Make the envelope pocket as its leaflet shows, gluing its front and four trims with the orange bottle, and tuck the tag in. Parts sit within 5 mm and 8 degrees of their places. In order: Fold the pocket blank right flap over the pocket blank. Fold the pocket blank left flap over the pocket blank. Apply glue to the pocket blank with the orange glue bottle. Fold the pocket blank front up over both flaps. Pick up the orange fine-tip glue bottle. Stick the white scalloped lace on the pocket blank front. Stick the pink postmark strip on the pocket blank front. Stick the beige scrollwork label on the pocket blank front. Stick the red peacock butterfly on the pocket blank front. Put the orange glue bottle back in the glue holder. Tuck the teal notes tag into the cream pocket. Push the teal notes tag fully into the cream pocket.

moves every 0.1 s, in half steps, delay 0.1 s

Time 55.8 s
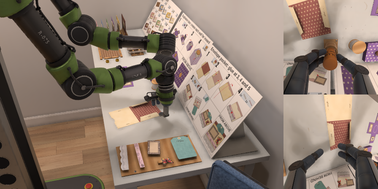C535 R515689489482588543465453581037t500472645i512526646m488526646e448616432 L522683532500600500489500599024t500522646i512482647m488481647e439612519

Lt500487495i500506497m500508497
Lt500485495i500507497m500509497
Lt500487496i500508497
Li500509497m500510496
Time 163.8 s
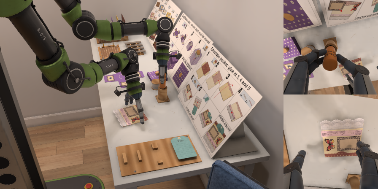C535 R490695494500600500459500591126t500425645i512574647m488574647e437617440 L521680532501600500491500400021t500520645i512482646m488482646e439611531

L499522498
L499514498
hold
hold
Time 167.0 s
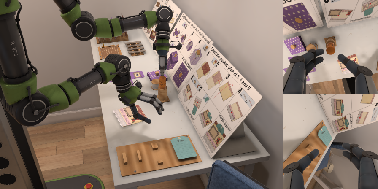C535 R509672456573559465553419473060t500461645i512538646m488538647e416622410 L521667532501600500491500400036t500527645i512474646m488474647e438611531

R518496469527562487500
R518496469530562488500
R520496468530562488500
R519498467530562488500
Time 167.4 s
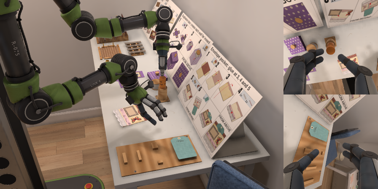C535 R513672450560562450530424442060t500461645i512538646m488538647e418622412 L521667532501600500491500400036t500527645i512474646m488474647e438611531

R518498465529562491500
R519500467529560491500
R519500467530560490500
R516502465531560492500
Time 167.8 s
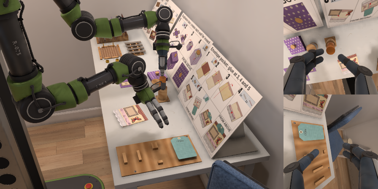C535 R516672444543569442501436424060t500461645i512538646m488538647e420622414 L521667532501600500491500400036t500527645i512474646m488474647e438611531

R518502465531560492500
R518504465531560492500
R518508465533560491500
R518510465534560493500
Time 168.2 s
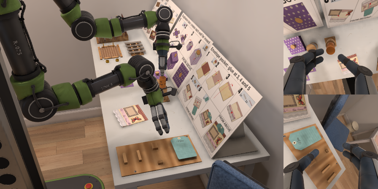C535 R519674438525579444469452418060t500461645i512538646m488538647e423622415 L521667532501600500491500400036t500527645i512474646m488474647e438611531

R518512465534560493500
R519512462534560493500
R517516463536558492500
R517518463536558492500
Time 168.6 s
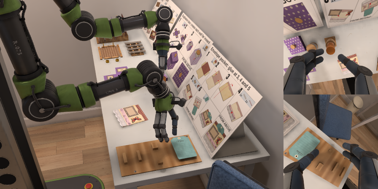C535 R522676432509589456438471427060t500461645i512538646m488538647e424622415 L521667532501600500491500400036t500527645i512474646m488474647e438612531

R517520463536558494500
R517522461536556494500
R517526461538556493500
R515528462538556493500
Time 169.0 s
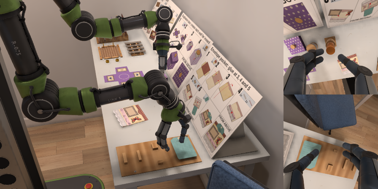C535 R526681426500597476415487448060t500461645i512538646m488538647e425622415 L521667532501600500491500400036t500527645i512474646m488474647e438612531

R515532462540556493500
R514532464538552491500
R509522475526536494500
hold
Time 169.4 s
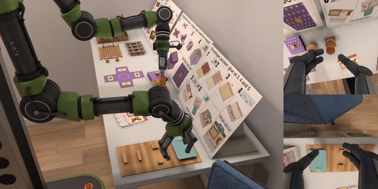C535 R529686420500600499403499476060t500461645i512538646m488538647e425622414 L521667532501600500491500400036t500527645i512474646m488474647e438612531

hold
hold
R498500501500500500500
hold
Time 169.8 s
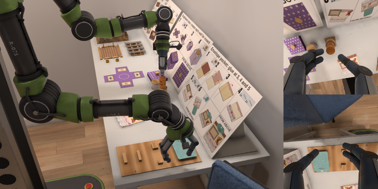C535 R529686420500600500403500478060t500461645i512538646m488538647e425622414 L521667532501600500491500400036t500527645i512474646m488474647e438612531

B500503500
R497498499 B501514500
B501528499
B501542499
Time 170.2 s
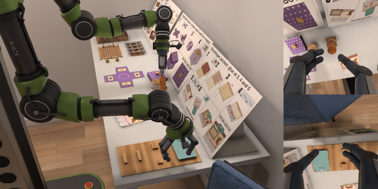C535 R528687424500600501402500478060t500461645i512538646m488538647e424622419 L521667536501600501491501400036t500527645i512474646m488474647e437611536

R496494512 B501552499
B501558499
B502560499
B502557499
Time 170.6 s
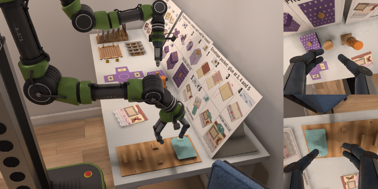C535 R523686449500600500402500478060t500461645i512538646m488538647e420622442 L516667561501600499490500400036t500527645i512474646m488474647e432612559

B501550499
B501538499
B501525499
B500511500
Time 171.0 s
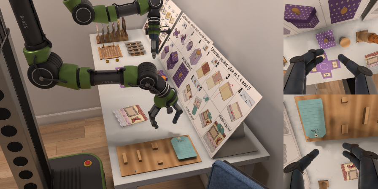C535 R520686465500600500402500478060t500461645i512538646m488538647e417622459 L513667577501600499490499400036t500527645i512474646m488474647e430612576

hold
hold
L499498496
hold
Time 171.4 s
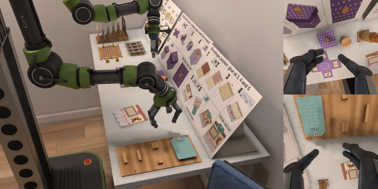C535 R520687464500600500402500478060t500461645i512538646m488538647e416622459 L513667576501600500490500400036t500527645i512474646m488474647e429612576

hold
R529508475
R559522442
R585530416
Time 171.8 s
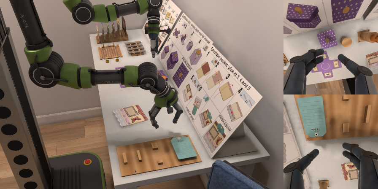C535 R524688461500600500402500478060t500461645i512538646m488538647e421621459 L513667577501600500490500400036t500527645i512474646m488474647e429611576

R584532415
R558520440
R527508470
hold
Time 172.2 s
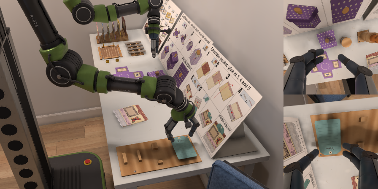C535 R536693450499600501402500478060t500461645i512538646m488538647e434619456 L513667576501600500490500400036t500527645i512474646m488474647e429612576

hold
hold
hold
hold
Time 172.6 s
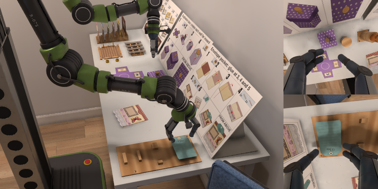C535 R536692450500600500402500478060t500461645i512538646m488538647e434619456 L513667577501600500490500400036t500527645i512474646m488474647e429612576

R500516494
R498530490500502500500
R498536490
R500530494499502498500
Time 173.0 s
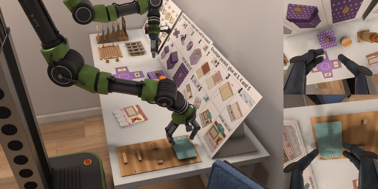C535 R536697448500600500402500479060t500461645i512538646m488538647e436618456 L513667577501600500490500400036t500527645i512474646m488474647e429612576

R499522498
R497518499
hold
hold
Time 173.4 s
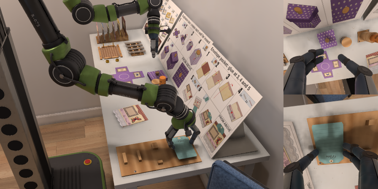C535 R536700448500600500402500479060t500461645i512538646m488538646e436618456 L513667577501600500490500400036t500527645i512474646m488474647e429612576

hold
Rt500504500i500496500m500496500
Rt500505500i500495500m500495500
hold
Rt500505500i500495500m500495500
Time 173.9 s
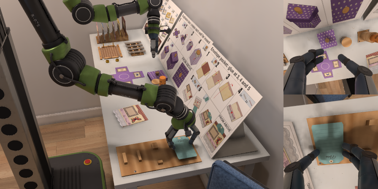C535 R536700448501600500402500479055t500464645i512535646m488536647e436618456 L513667577501600500490500400036t500527645i512474646m488474647e429611576

Rt500500501i500495500m500495500
R498502501t500499500i500499500m500495500
Rt500503500i500498500m500498500
Rt500504499
hold
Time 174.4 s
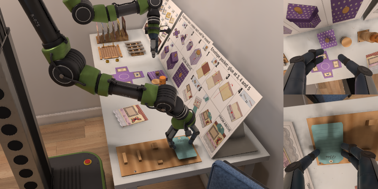C535 R536700448500600500402500479053t500464645i512534647m488534647e437618455 L513667577501600500490500400036t500527645i512474646m488474647e429611576

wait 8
R498500501
hold
hold
hold
hold
R498496501
R498490501
R498478501
R498464501
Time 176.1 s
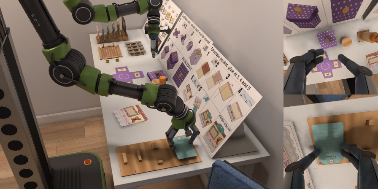C535 R536699448500600500402500479053t500465645i512535647m488535647e436618456 L513667577501600500490500400036t500527645i512474646m488474647e429612576

R497456499
R497466499
R497482499
R498494501
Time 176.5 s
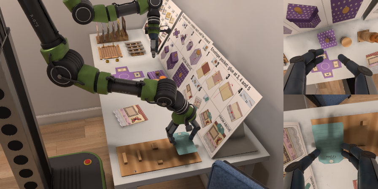C535 R536693448501600500402501479053t500465645i512535647m488535647e434619456 L513667577501600500490500400036t500527645i512474646m488474647e429612576

hold
hold
hold
hold
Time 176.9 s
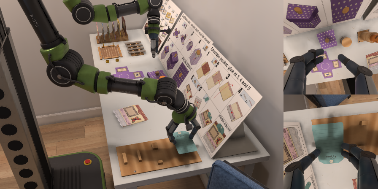C535 R536693448500600500402500479053t500465645i512535647m488535647e434619456 L513667577501600500490500400036t500527645i512474646m488474647e429612576

R496498501
hold
hold
R498498501
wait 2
R494484513486480501500
R491470525470462506500
R488462535459446506500
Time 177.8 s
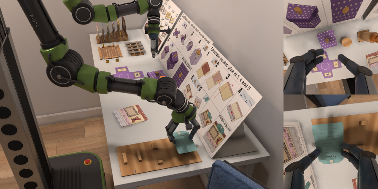C535 R536692449500600495404499474053t500465645i512535647m488535647e434619457 L513667577501600500490500400036t500527645i512474646m488474647e429612576

R486462536457442506500
R484466536459442506500
R484468535459442506500
R484472535461440505500
